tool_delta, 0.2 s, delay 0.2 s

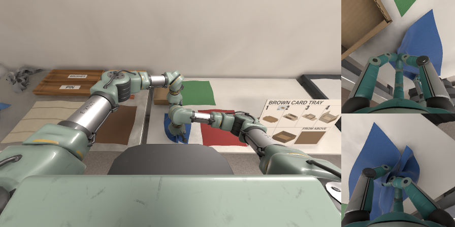R 34 683 281, 0 100 0, -100 0 8, 15, tips 0 -12 140, -26 -15 125, -4 4 137. L 23 624 452, 0 100 0, 100 0 -7, 0, tips 0 8 145, 6 -6 145, -6 0 142. Base. Head 0 57. Camera 1494, 0 84 54, 100 0 0

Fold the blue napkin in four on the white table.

R503500462501500500498t500507496i499500499m511492492 L502499488500500500527t500477484i471519473m526512478 B500500500
